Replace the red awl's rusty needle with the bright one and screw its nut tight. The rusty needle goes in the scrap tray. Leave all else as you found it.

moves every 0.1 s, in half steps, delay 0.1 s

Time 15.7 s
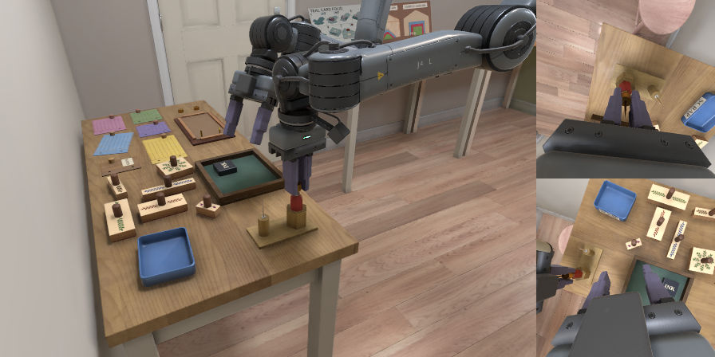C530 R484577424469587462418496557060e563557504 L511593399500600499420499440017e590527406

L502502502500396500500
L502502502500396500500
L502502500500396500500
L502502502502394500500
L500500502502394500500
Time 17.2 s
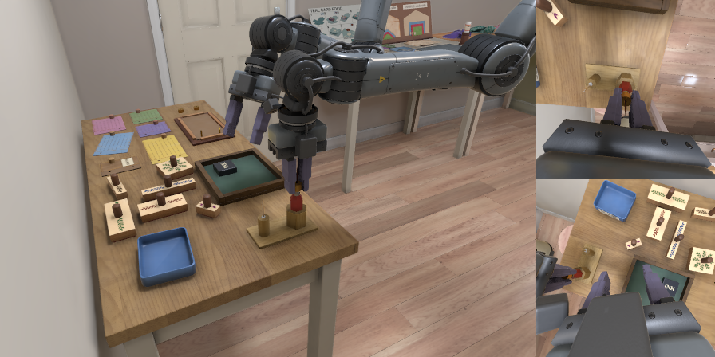C530 R484577424469587462418496557060e563557504 L511593399500600500589500545017e599541419

L500500500500396498500
L500500500500396498500e494494501
L500500500500398500500
L500500500500398500500
L500500500500404498511
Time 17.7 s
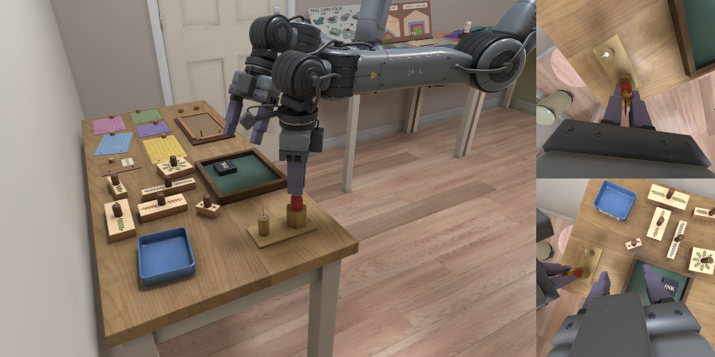C530 R484577424469587462418496557060e563557504 L511593399499600500512500599017e598540420

L500500500500440500500
hold
hold
L500500500500508500500
L500500500500546500500
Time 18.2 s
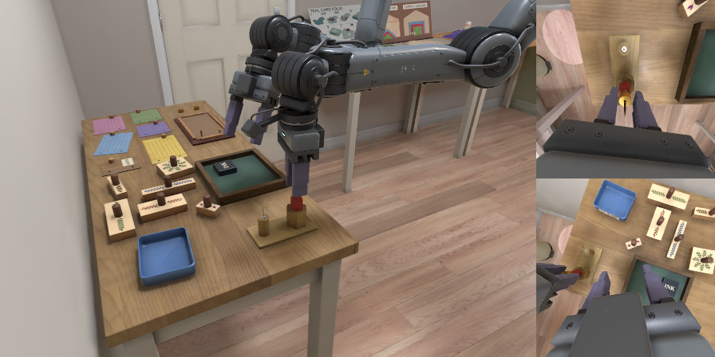C530 R484577424469587462418496557060e563557504 L511593399500600500476500597028e596538421

L500500500500588500500
L500500500500606500500
L500500500500610500500
L500500500500608500500
L502500500500608500500
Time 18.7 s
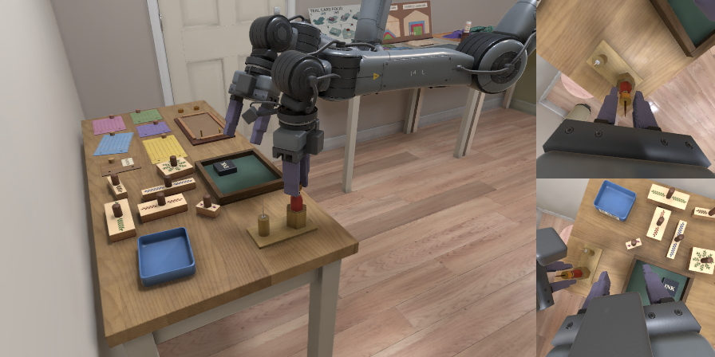C530 R484577424469587462418496557060e563557504 L511593399500600500558500581028e598540420

L502500500500608500500
L500500500500608500500
L500500500500608498500
L500500500500608498500
L500500500502608500500
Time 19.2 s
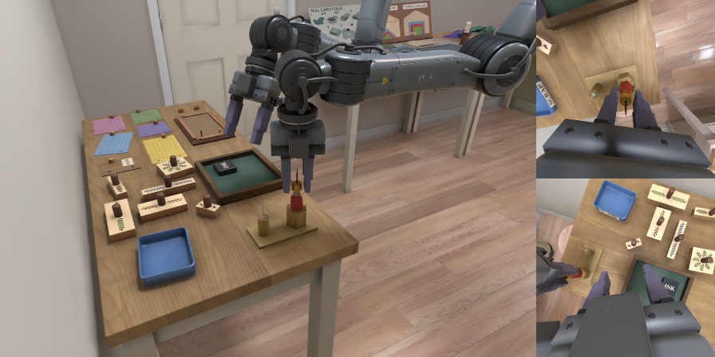C530 R484577424469587462418496557060e563557504 L511593399500600499600500491028e599541418

L500500500502608500500e488488487
L500500500500608500500
L498498500500608500500
L500500500500608500500
L500500500500608500500
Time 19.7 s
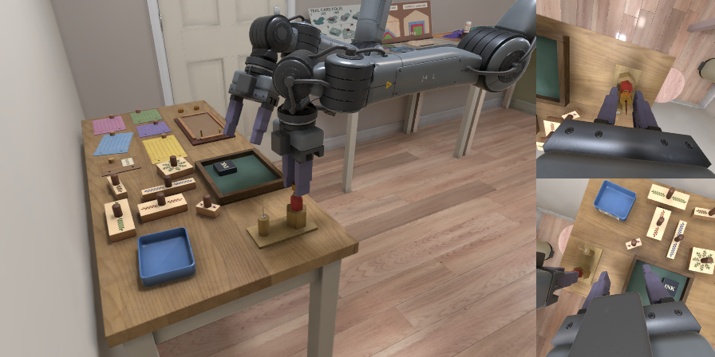C530 R484577424469587462418496557060e563557504 L511593399500600500542500409028e597538415

L500500500500608500500
L500500500500606498500e477466473
L500500500500606498500
L500498500500608500500
L500500500500608500500
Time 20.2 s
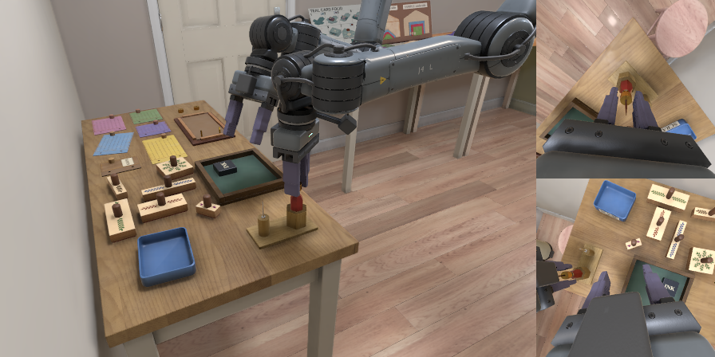C530 R484577424469587462418496557060e563557504 L511593399500600499443499418028e591530409

L500500500500608498500
L500500500500608498500
L500500500502608500500
L500500500502608500500
L500500500500608500500
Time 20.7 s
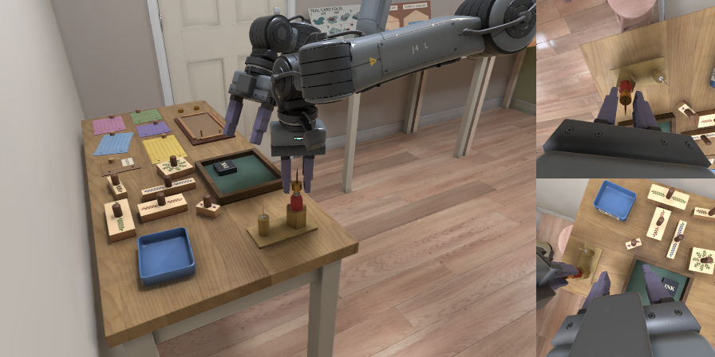C530 R484577424469587462418496557060e563557504 L511593399500600500400500508028e587521402

L500500500500608500500
L500500500500608500472
L500500500500608500500
L500498500500600500500
L500500500500562500500
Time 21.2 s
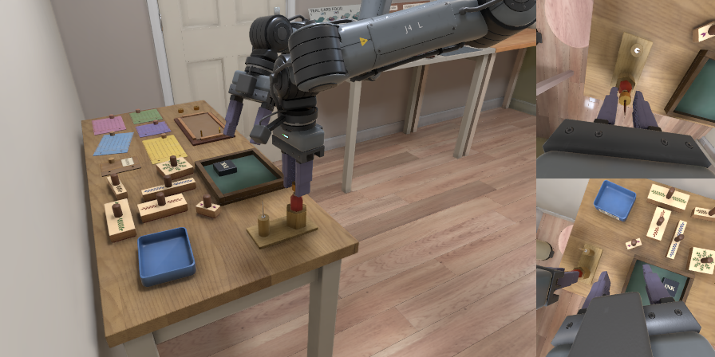C530 R484577424469587462418496557060e563557504 L511593399500600500455500589028e585515400

L500500500500522500500
hold
hold
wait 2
L500500502502454500500
L500500500502408500500e507518506
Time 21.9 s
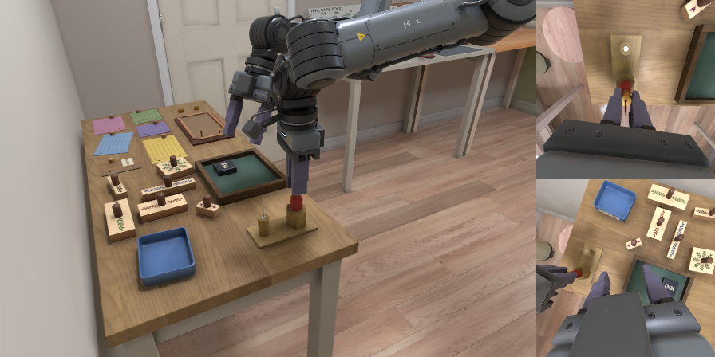C530 R484577424469587462418496557060e563557504 L511593399500600500472500596017e584514399

L500500500500392500500
L500500502500390500500
L500500500500392500500
L500500500500392500500
L500500500502390500500
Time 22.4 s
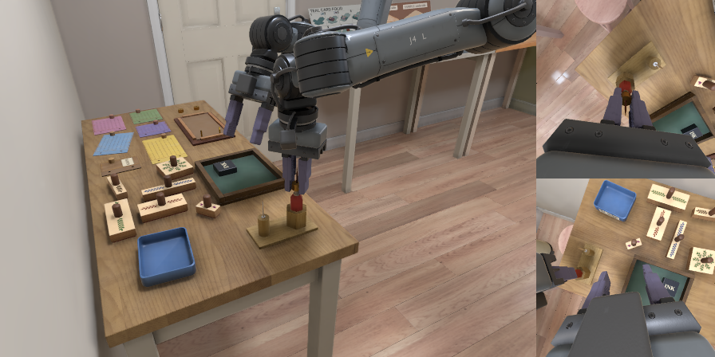C530 R484577424469587462418496557060e563557504 L511593399500600500405500532017e586519401

L500500500500390500500e513528517
L500500502500392500500
L500500502500392500500
L500500500502392500500
L500500500502392500500
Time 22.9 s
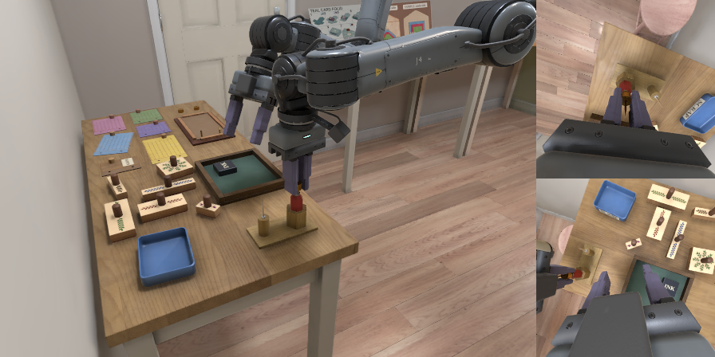C530 R484577424469587462418496557060e563557504 L511593399500600499425500434017e590526406

L500500502500392500500
L500500502500392500500
L500500502500392500500
L500500502500392500500
L500500502500392500500
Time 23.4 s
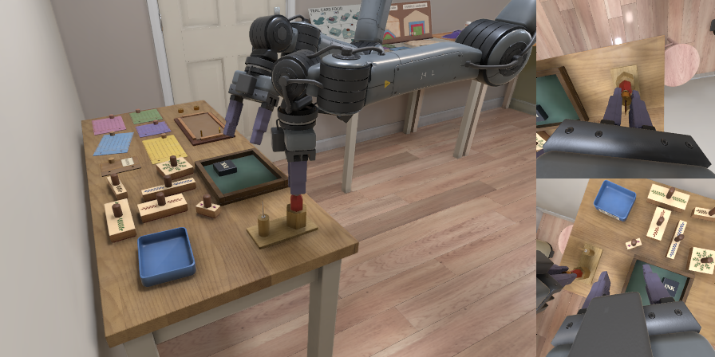C530 R484577424469587462418496557060e563557504 L511593399500600500519500402017e595535413

L500500502500392500500
L500500502500392500500
L500500502500392502500
L500500502500392502500
L500500500500392500500
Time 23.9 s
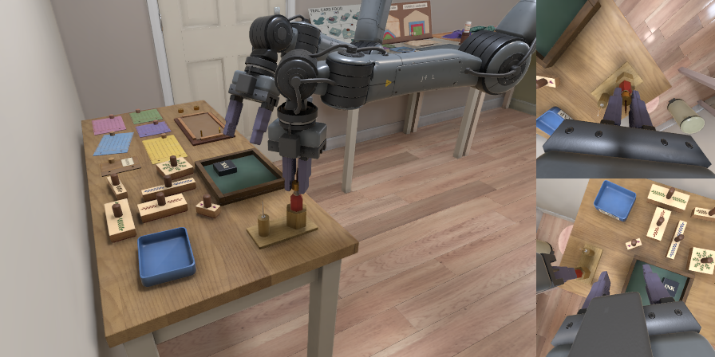C530 R484577424469587462418496557060e563557504 L511593399500600500595500467017e599540417

L498500500500392500500
L498500500500392500500
L500500500500394500500
L500500500498392500500
L498500500498392500500
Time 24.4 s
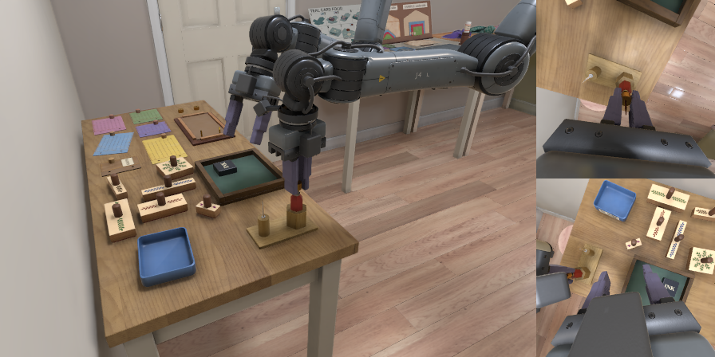C530 R484577424469587462418496557060e563557504 L511593399500600501576499565017e599541419

L498500500500392500500e493496503
L500498500500392500500
L500498500500400500500
L498494500500440500500
L500492500498480500500
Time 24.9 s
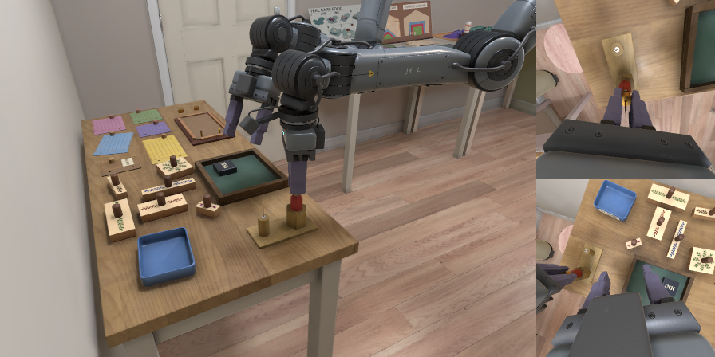C530 R484577424469587462418496557060e563557504 L511593399499600500484499599017e597539420

L502494500
hold
hold
hold
hold
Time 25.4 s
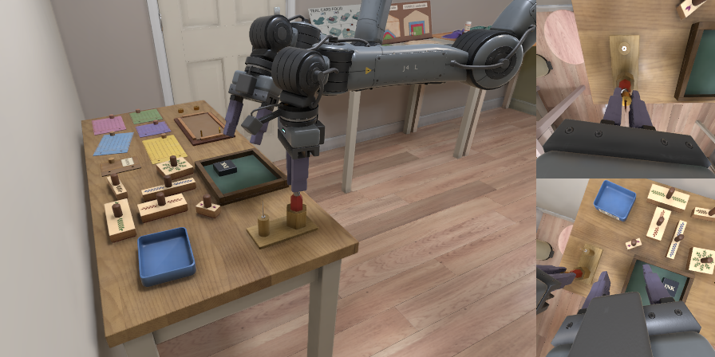C530 R484577424469587462418496557060e563557504 L511592399500600500475500597017e597539420

L498498498
hold
hold
hold
L502492500
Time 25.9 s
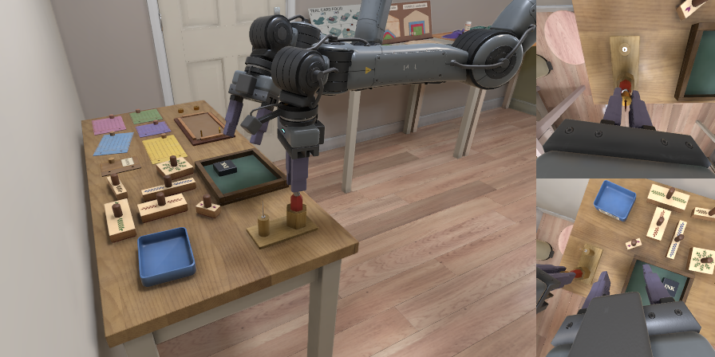C530 R484577424469587462418496557060e563557504 L511592399500600500476500597017e596538420

L502480500
L500470498
L500464498
L500458500
L501456496
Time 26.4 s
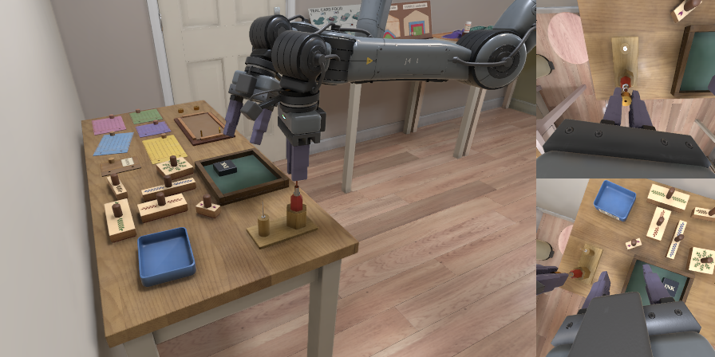C530 R484577424469587462418496557060e563557504 L511584399499600499476500597017e597538418

L506460481496500509500
R502500498500500500462 L515466460490500518500
R517500487500498500500 L530480437487500522500
R532498472500496498500 L537488420487500524500
R552496456501496496500 L539492412487500524500
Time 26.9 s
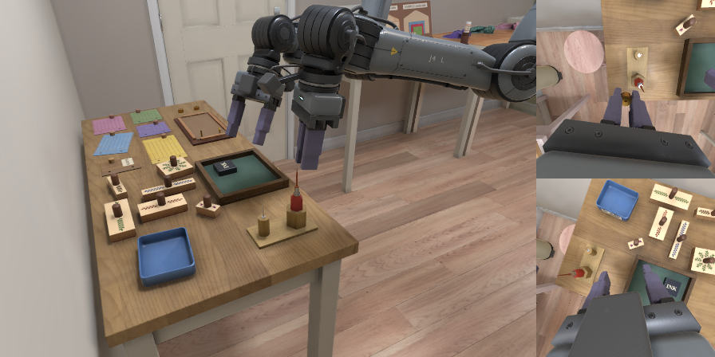C530 R486577422470587462418496557060e563557504 L515575388486599492475504597017e604543411

R564496446501494496500 L538492414487500524500
R570496441500494498500 L538494416487500524500
R572494441501494496500 L537494420487500524500
R567498445501492496500 L528494436488498518500
R560506447499492496500 L520496455491498512500
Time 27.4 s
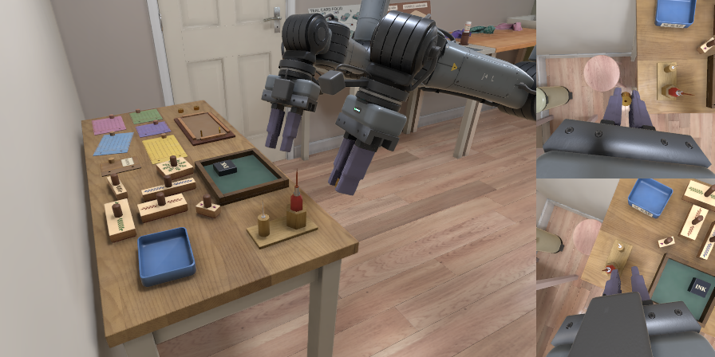C530 R504576407475589461415499552022e562556502 L526573365464591481474510596017e618552412

R537526459 L509498477
R516548473
R503550486
R500540492 L500500500
R498522498
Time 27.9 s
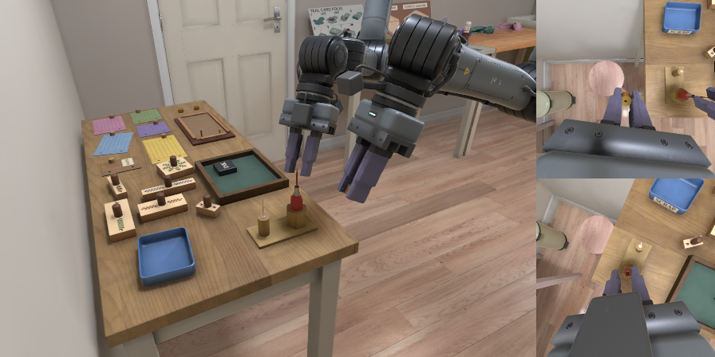C530 R511585398477589460413500550022e565556498 L528573361461589478473511596017e620553414

R498506500
hold
hold
R500500500500500500478
R500498502
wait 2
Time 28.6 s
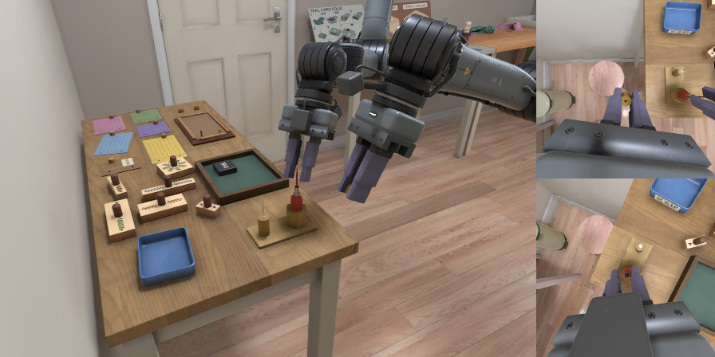C530 R511587398477589460413500550022e566556498 L528573361461589478473511596017e620553414

hold
hold
hold
hold
R500494500
R500486500
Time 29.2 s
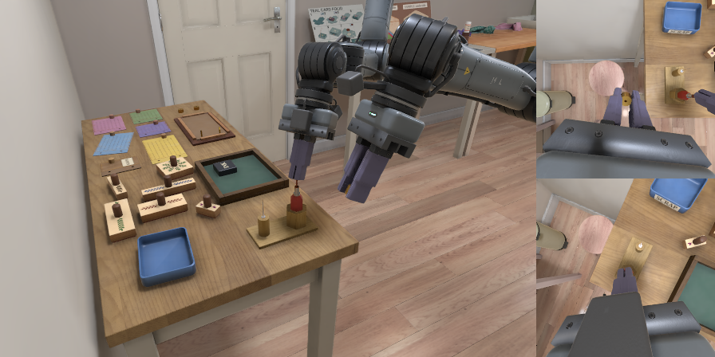C530 R511587398477589460413500550001e566556498 L528573361461589478473511596017e620553414

R500478500
R496472499
R483472492500500502500
R462476484497502504500
R436486474493506505500
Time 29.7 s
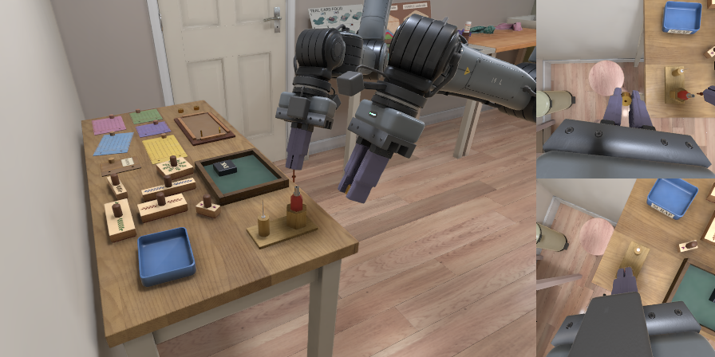C530 R508581397476588460413499550001e563555496 L528573361461589478473511596017e620553414

R415496466488508508500
R406504462488508510500
R403506463488508510500
R403504463488508510500
R402506463486510509500
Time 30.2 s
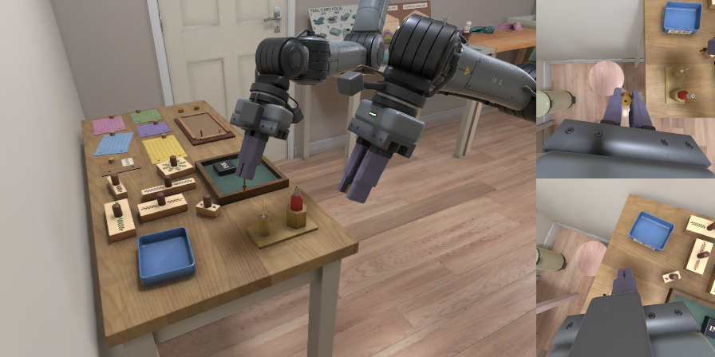C530 R484580388467582453417499556001e557548486 L528573361461589478473511596017e620553414

R402508461486510509500
R404508461486508509500
R405508464488508510500
R411510467488508508500
R430506473491504506500
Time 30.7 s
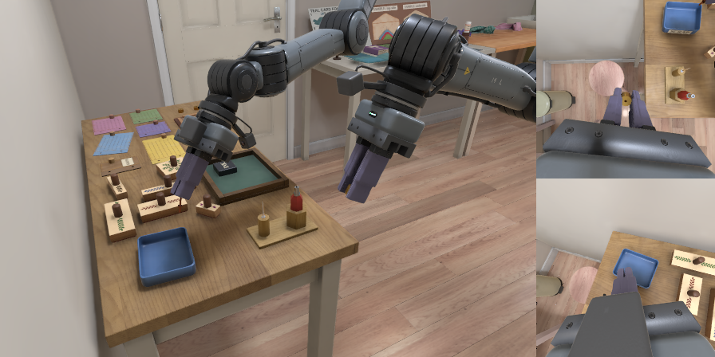C530 R458583378457573447422499563001e543534476 L528573361461589478473511596017e620553414

R453504482493504505500
R475504491
hold
hold
hold
